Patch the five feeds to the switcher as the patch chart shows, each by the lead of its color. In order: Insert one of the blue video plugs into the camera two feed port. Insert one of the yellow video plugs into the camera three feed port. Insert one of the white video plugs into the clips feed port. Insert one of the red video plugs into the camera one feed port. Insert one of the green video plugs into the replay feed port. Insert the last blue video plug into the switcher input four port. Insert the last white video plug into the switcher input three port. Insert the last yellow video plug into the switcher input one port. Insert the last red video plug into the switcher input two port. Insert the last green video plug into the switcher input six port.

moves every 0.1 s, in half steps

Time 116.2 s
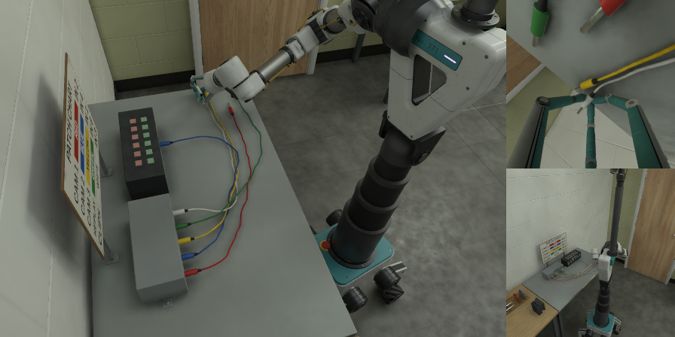C551 R453724526454571553425500434009t500484699i506505697m493505698e562660538

hold
hold
R503488497499494498500t499530488i493482494m512482492
R505474493497488497500t500537483i484477488m521477486
R505458478493476492500t500538482i484476488
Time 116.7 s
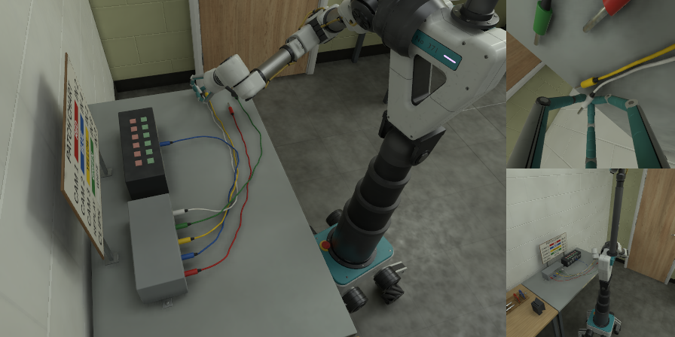C551 R454723526453572551427500432007t500485699i505505697m495505697e563659539

R505448456491466489500t499533485m519476486
R503440421487452485500i486476490
R503442387486442480500
R502450361486440478500i487476490m517476488e453442525
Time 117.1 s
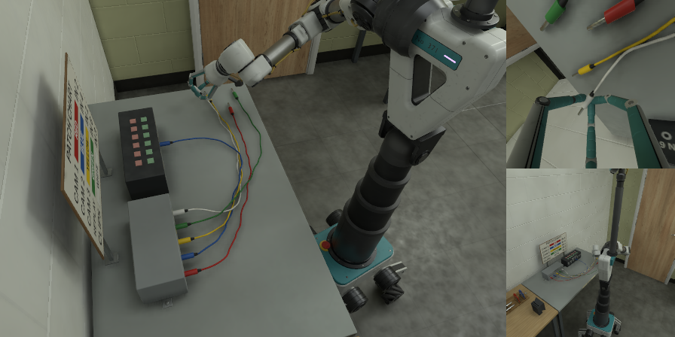C551 R454714514448579534446500416006t500484699i505504697m496504696e563651545

R499460348489440478500e429444516
R497472342490442477500i488476490m515476488
R495482344493444477500
R495490359495450478500i488477490m513476489
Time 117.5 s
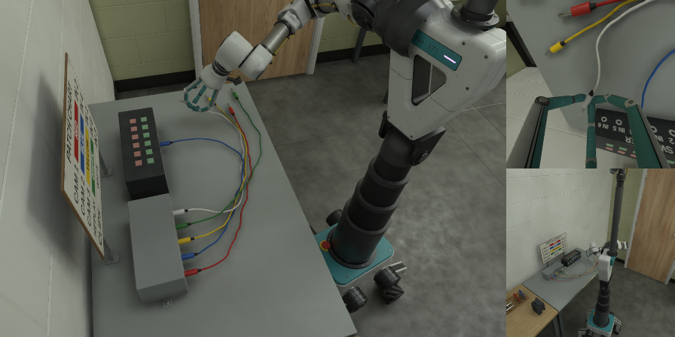C551 R453710486451587512478501403006t500484699i506503697m496504696e548641546

R494496376497456481500e393434483
R494502392498460483500t500535485i489477491m511476490e401436477
R492506404498464483500e426486466
R490512408500464484500e456552451
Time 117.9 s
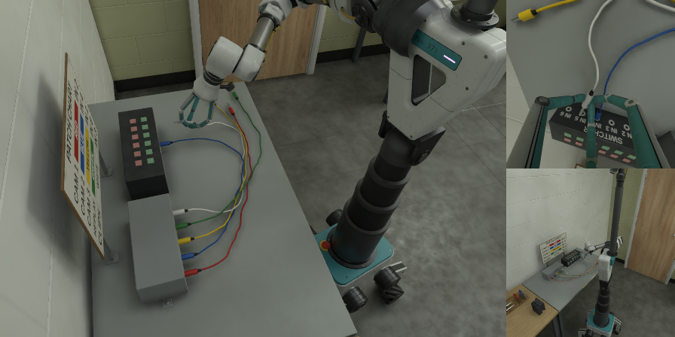C551 R452710466459591500502502400006t500484699i506503697m496504696e530632542

R489516407500464484500e474602436
R487520408501462483500e474604427
R482528418501460483500e467578428
R481530435502466487500
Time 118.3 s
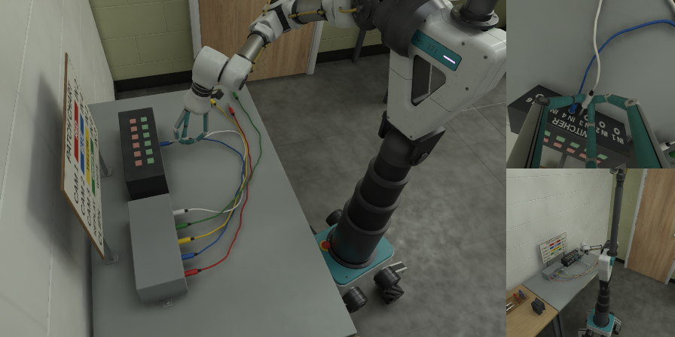C551 R450715451470595493524501403006t500484699i506503697m496504696e525649530

R483528459
R490520479
R496510493500498500500t500535484m510476491
R500504497
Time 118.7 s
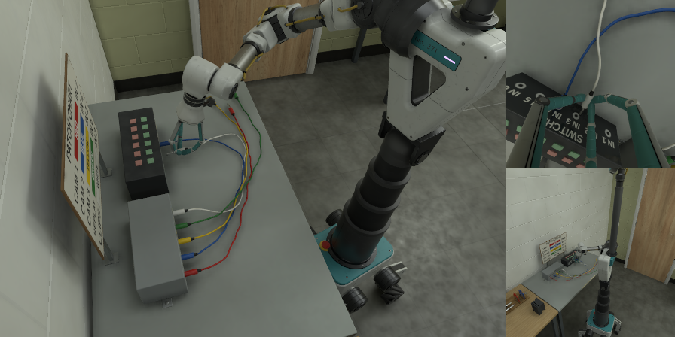C551 R448719445474596491533501406006t500484699i506503697m496504696e522653524

hold
hold
hold
hold
R502496499500504500500
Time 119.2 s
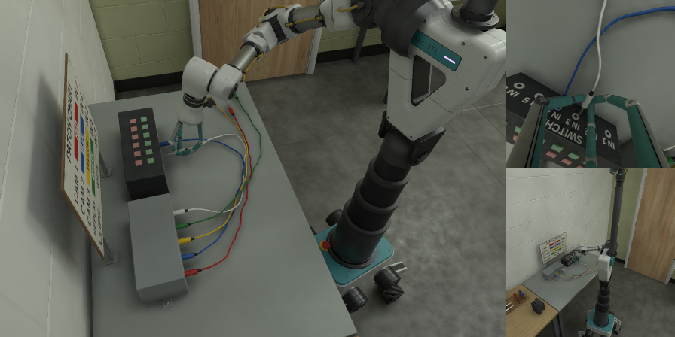C551 R448719445474596491533500406006t500484699i506503697m496504696e522653524

R497496497500512497500
R496496495502518493500
R495496494501520492500
R495494494502518493500
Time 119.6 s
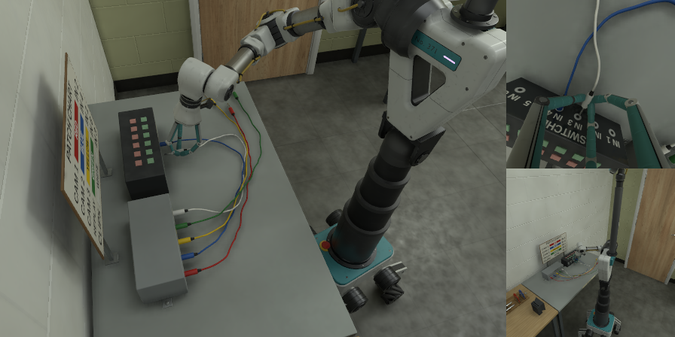C551 R447719445476597494524500403006t500484699i506503697m496504696e521655521

R493496495
R490494495
R490498495
R490496495
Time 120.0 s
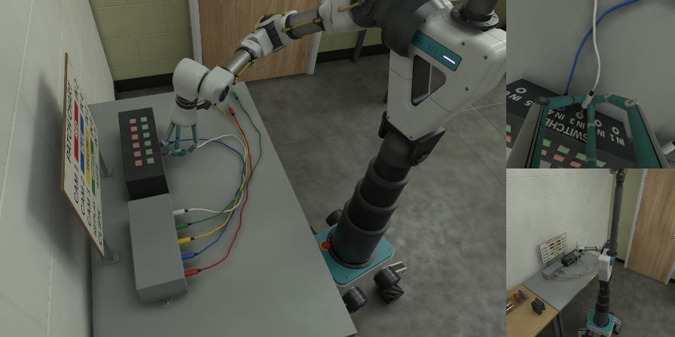C551 R445719444477597495520500402006t500484699i506503697m496504696e519656518

R490498495t500536484i488477490m509476492
R490496495498500504500
R490498495497500508500
R492498497496500514500
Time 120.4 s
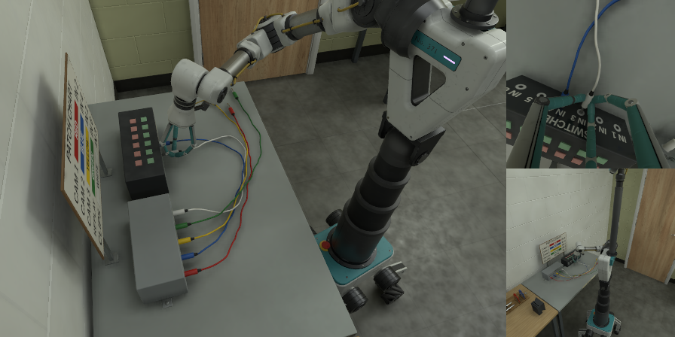C551 R443719443475597494520499402006t500484699i506503697m496504697e519657518

R492498497496500514500
R490496495496500517500
R488496495496500517500
R488496495496500514500
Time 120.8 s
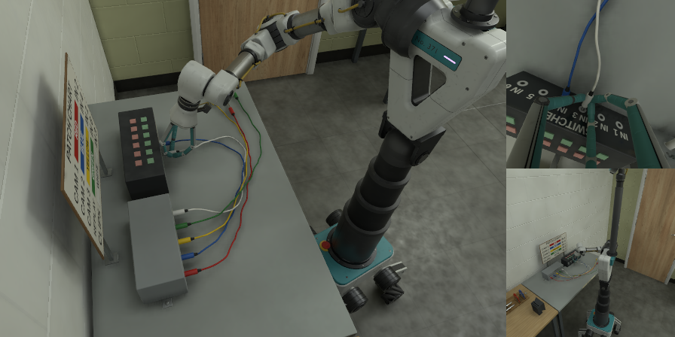C551 R441719443467594492520499402006t500483699i507503697m497503697e521657520

hold
hold
hold
R499496498t500528488i489483493m509488494
R500496500500500500500t500510497i496494498m502494498
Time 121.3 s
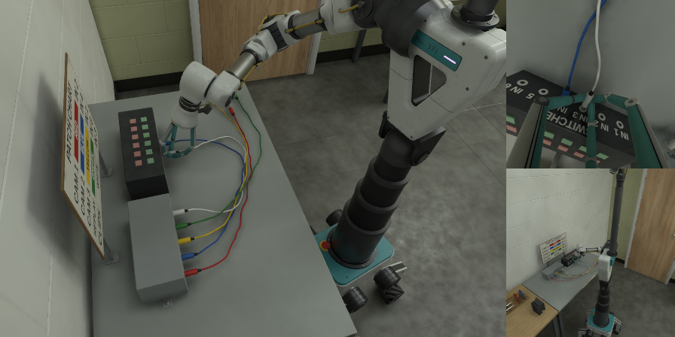C551 R441719443465593492520499402007t500483699i507503697m497504697e522658520

R503496500t500499500i501500500m499500500
R506496500500498500500t500499500i501500500m499500500
R514496504505486503500t500498500i502500500m498500500
R522498507508474506500m498500500
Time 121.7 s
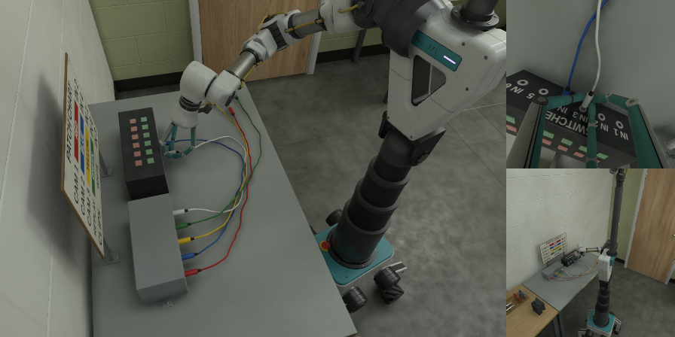C551 R441719443465593492522499402011t500480699i508505697m495506697e522657521

R528498508512464508500
R529498509512460508500t500502500i504502502m497499502
R530496511511458509500t500504500i503503502m495501502
R529498512511460509500
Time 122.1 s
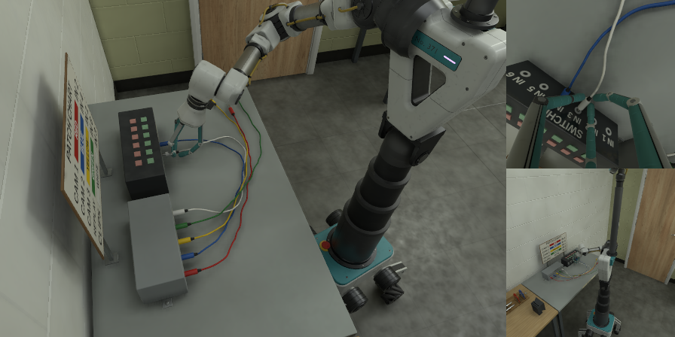C551 R445719444463592490543507410016t500482699i512506699m491506699e524651527

R522498510507472508500t500504500
Rt500504500
Rt500504500
Rt500504500
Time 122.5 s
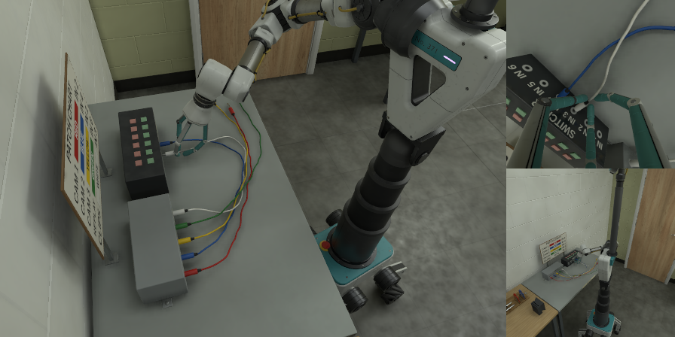C551 R448719446461591488553512416014t500487699i512507699m489507699e525647531

Rt500504500
R502496499t500504500
R500496497t500501500i498499500m502499500
R497496497t500509496i488492495m512492495
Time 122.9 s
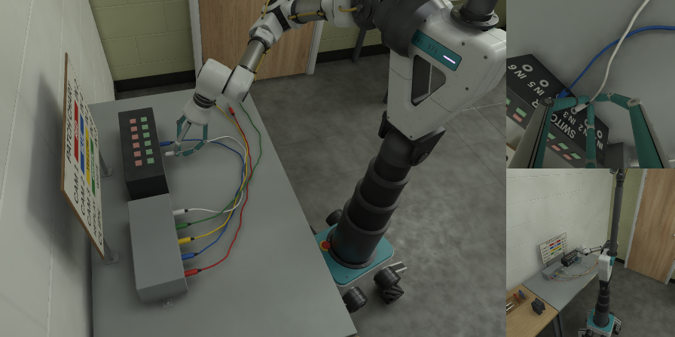C551 R448719446461591488553512416012t500490699i512508700m489506699e525647531

R492496494t500513494i481488492m518489492
R484496493t500510497i487491495m512492495
R479496491t500511497i487492495m512492495
R472494489t500513496i484490494m514490494
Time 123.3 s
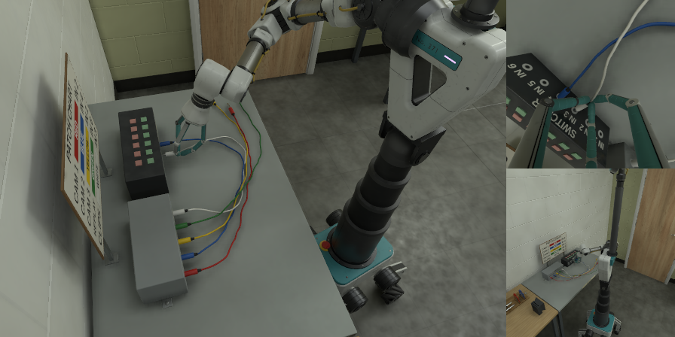C551 R447719445462592488553511416004t500492698i508506698m495505698e524648530

R467492489t500515494i481488492m517488492
R461492486t500517493i478486490m519485490
R457490484t500519492i474484488m520483489
R456488482t500521491i471482485m521481487
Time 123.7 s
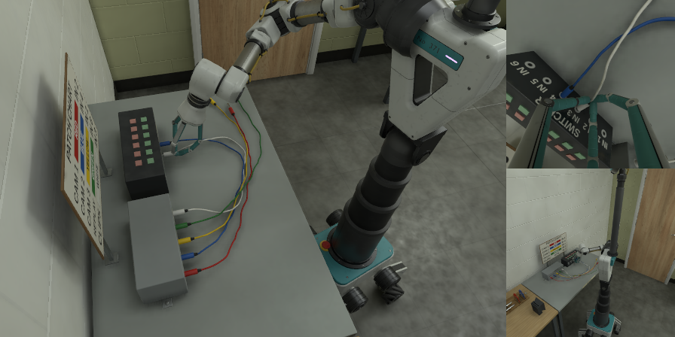C551 R443719445462592489553511416003t500493698i509506698m500506697e522649528

R469494485
R475492487
R485494489
R496494493
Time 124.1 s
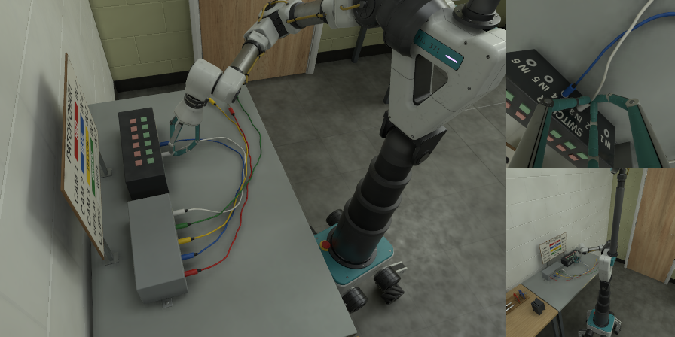C551 R443719445463592489552511416004t500493698i509506698m501507696e522650527

R505496496
R513496497
R513496497
R510496497i473485487m517483490
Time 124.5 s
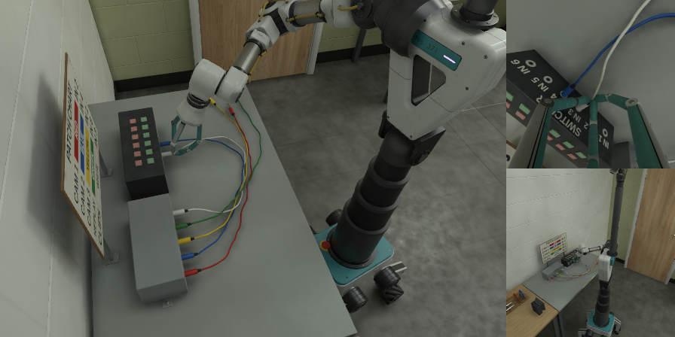C551 R444719445461591489553512416003t500492698i509504698m504505695e523648529

Rt500516494i479489491m509488495
Rt500511496i486493494m502492498
Rt500505499i493497498m496496501
Rm496496501
